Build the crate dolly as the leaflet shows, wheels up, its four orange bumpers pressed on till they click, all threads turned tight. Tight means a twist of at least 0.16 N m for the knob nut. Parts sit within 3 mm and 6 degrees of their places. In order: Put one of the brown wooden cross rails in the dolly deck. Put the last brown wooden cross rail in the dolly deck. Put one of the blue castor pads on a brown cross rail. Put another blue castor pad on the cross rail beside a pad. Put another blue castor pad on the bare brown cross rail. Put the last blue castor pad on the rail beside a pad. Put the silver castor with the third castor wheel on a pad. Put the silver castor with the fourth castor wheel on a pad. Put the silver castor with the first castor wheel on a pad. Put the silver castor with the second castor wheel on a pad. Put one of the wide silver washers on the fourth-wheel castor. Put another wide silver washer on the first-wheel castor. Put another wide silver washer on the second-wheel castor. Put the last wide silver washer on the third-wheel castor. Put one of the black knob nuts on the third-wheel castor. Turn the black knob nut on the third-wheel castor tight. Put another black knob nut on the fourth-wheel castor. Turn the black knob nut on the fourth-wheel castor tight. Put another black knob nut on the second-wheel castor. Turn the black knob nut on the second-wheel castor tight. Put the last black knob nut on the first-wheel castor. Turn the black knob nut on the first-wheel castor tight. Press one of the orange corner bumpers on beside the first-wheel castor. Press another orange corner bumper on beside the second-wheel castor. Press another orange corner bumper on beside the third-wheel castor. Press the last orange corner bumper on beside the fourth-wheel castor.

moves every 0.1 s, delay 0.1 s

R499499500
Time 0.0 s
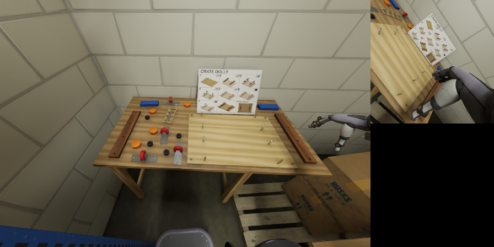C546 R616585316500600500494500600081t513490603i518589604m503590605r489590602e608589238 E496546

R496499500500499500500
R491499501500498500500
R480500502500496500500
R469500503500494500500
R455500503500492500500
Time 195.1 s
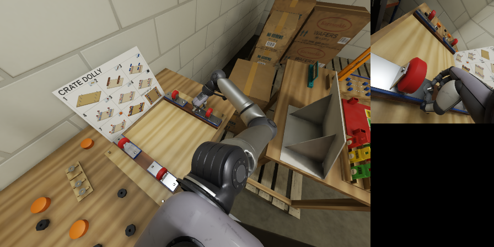C558 R518640358501600500413501451012t513519590i515552592m505537556r492535550e569602307 E446557

Rt500501500m500500501
Ri500499500
Rt500499500i500501500m500500499
Rt500497500i500502500m500500499
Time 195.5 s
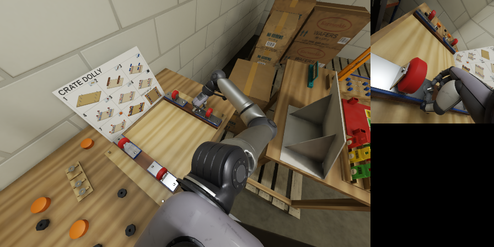C558 R518640358501600500413501451012t513519590i515552592m505537557r492535550e569602307 E446557

Rt499496500i499504500
Rt499495500i499505500
Rt500498500i499510500m500500503r500499502
Rt501501500i499511500m500500505r500499504
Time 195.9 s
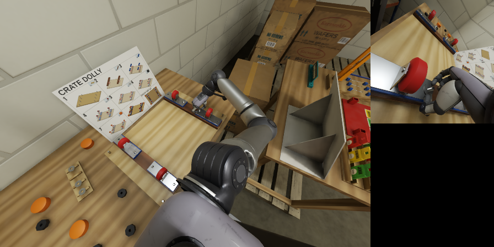C558 R518640358501600500413501451017t513516590i515554591m505537556r492535550e569602307 E446557

Ri499510500m500500505r500499504
R499495500500500501500m500500504r500500503
R499489499r500500502
R496476498i500497500e499499502
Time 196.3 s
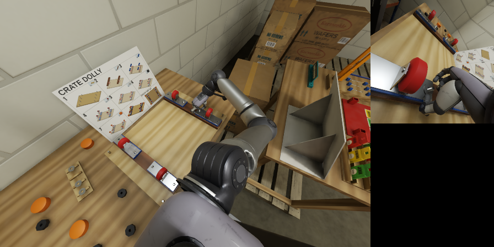C558 R518639358500600500413500451022t513516590i513566591m505537561r492534554e569602307 E446557

R492466495
R482460491500501500500i500496500
R473461486500502500500
R460469479500503500500
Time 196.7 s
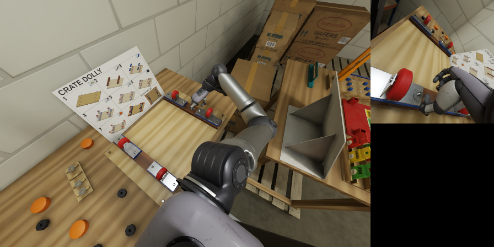C558 R515630357500600500413500452021t514517590i514563591m505537562r492534555e569601308 E446557

R450480474500503500500e494496509
R442490470500503500500e493495511
R439496469500504500500e491493514
R438498467499504501500
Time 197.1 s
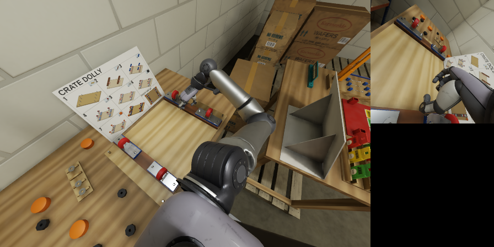C558 R500621349500600501411500455020t514517590i514562591m505537562r492534555e568599311 E446557

R437499467499505501500
R437500467500504501500
R436500467500505501500
R436500467500504501500
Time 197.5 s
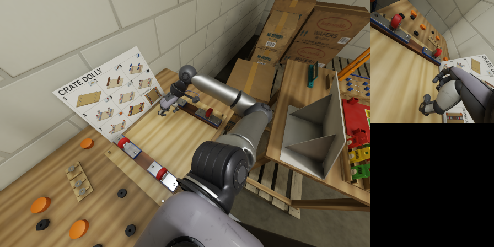C558 R478621337500600500409500459020t514517590i514562591m505537562r492534555e563592318 E446557

R437499467500505501500
R437500468500505501500
R437500468500505501500
R437500468500504501500
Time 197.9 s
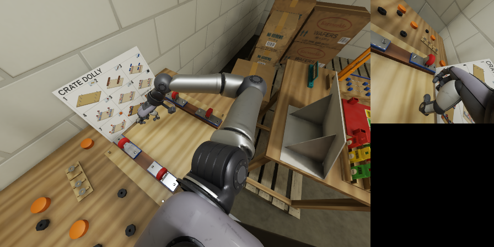C558 R457621326500600500407500464020t514517590i514562591m505537562r492534555e551571330 E446557

R436500467500504501500
R436500467500504501500
R436500466500504501500e422467492
R436500466500504501500e424475486
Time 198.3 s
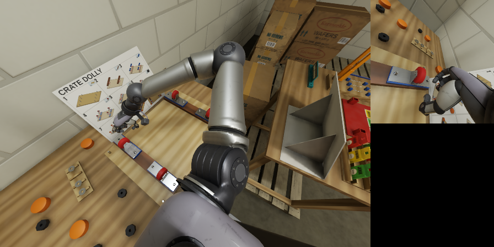C558 R435621315500600500405500469020t514517590i514562591m505537562r492534555e525550333 E446557

R435499466500504501500e427482481
R435499467500505501500e429487476
R436499467500505501500e433493472
R436502467501504501500e436500469
